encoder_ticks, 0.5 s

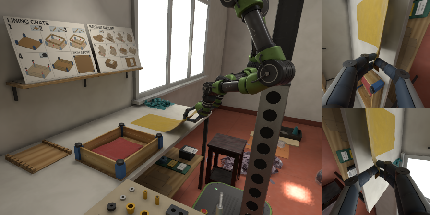R joints -67 -25 109 -11 -79 67, 296 -21 127, 78 1 -62, 62 1 78, 0, tips 0 -3 146, 12 8 147, -12 6 147. L joints -26 -42 117 -6 -65 28, 299 179 125, 78 1 -62, -62 0 -78, 0, tips 0 5 145, 12 -7 147, -12 -7 147. Torso joints 789. Base. Camera -158 1223 553, 49 -81 -31, -85 -52 2
1291,1768,3284,1927,1147,2814,0,0,-3,146,12,8,147,-12,6,147,1750,1573,3374,1983,1311,2372,0,0,5,145,12,-7,147,-12,-7,147,789,0,0,2048

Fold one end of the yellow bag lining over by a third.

1293,1754,3466,1931,981,2785,0,0,14,137,12,-6,141,-12,-6,141,1747,1530,3566,1988,1159,2359,0,0,-9,138,12,5,142,-12,4,142,789,0,0,2048
